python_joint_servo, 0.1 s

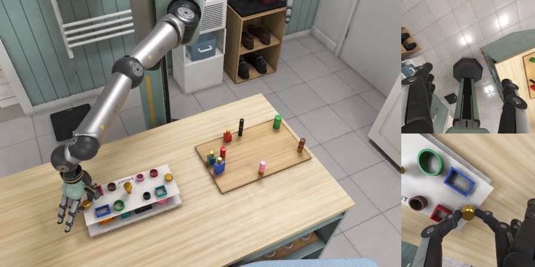R joints 69 115 -126 25 -69 53 122, -171 -845 89, 1 0 -100, -40 -91 0, 22, tips 0 -20 146, 23 103 128, 0 20 149, -23 91 139. L joints 143 10 -119 97 -67 50 -96, 484 29 315, 0 0 -100, 0 -100 0, 126, tips 0 76 145, 23 -74 147, 0 -74 147, -23 -74 147. Torso joints 725. Base. Camera 256 -1425 1122, -6 66 -75, 100 10 0
right.servo_j([1.209, 2.002, -2.202, 0.444, -1.207, 0.928, 2.130])
right.gripper.move(0.022)
right.move_thumb(0.000, -0.020, 0.146)
right.move_index(0.023, 0.103, 0.128)
right.move_middle(0.000, 0.020, 0.149)
right.move_ring(-0.023, 0.091, 0.139)
left.servo_j([2.493, 0.175, -2.068, 1.687, -1.166, 0.865, -1.683])
left.gripper.move(0.126)
left.move_thumb(0.000, 0.076, 0.145)
left.move_index(0.023, -0.074, 0.147)
left.move_middle(0.000, -0.074, 0.147)
left.move_ring(-0.023, -0.074, 0.147)
torso.move(0.725)
base.move(0.000, 0.000, 0.000)

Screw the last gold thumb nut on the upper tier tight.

right.servo_j([1.198, 1.999, -2.207, 0.451, -1.191, 0.940, 2.113])
right.gripper.move(0.023)
right.move_index(0.023, 0.102, 0.129)
right.move_middle(0.000, 0.022, 0.149)
left.servo_j([2.493, 0.176, -2.069, 1.687, -1.166, 0.865, -1.683])
